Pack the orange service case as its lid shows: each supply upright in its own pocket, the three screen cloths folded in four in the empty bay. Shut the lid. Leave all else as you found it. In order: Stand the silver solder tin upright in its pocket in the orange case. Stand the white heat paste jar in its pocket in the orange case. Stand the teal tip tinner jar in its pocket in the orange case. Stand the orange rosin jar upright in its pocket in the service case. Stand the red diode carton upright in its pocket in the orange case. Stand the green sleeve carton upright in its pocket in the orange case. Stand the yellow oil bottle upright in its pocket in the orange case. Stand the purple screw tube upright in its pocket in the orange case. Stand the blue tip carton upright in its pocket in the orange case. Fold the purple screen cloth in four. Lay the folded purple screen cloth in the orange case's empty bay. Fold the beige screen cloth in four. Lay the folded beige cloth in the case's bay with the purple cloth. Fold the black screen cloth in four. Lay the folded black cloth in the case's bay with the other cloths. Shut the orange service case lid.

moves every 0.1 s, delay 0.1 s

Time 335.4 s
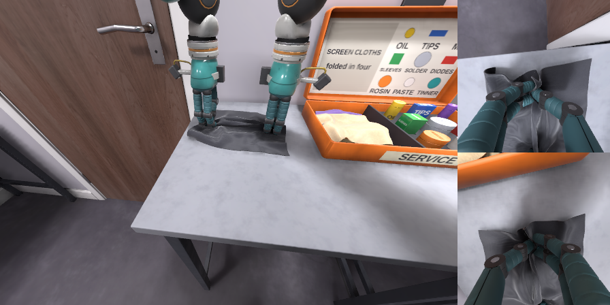C542 R529553330500600500474500403000t500493646i512506647m488505647e568455280 L488553340500600500526500597000t500505645i512494646m488494646e437461297 E508542

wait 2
R501498500 L500498499
R501493500 L500494499
R501487500 L500488500
R501482500 L500483499
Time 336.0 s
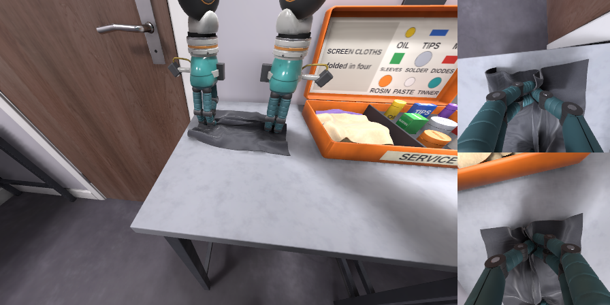C542 R530550330500600500474500403000t500493646i512506647m488504647e569452279 L488550340500600500526500597000t500505645i512494646m488494646e436459297 E508542

R501481500 L500481498
R500482499 L501482498
R501481499500499500500 L501482498500499500500
R502480499500498500500 L501481497500498500500
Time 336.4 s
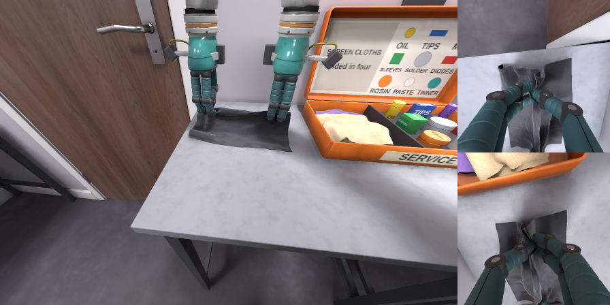C542 R530542330500600500475500403000t500493646i512506647m488504647e570447278 L489542339500600500525500597000t500505645i512494646m488494646e435454297 E508542

R503479498500496500500 L502479496500496500500
R504478498499495499500 L503479495499495500500e500483497
R504478498499495499500 L503478496499495500500
R503478498500495500500 L503479496500495500500
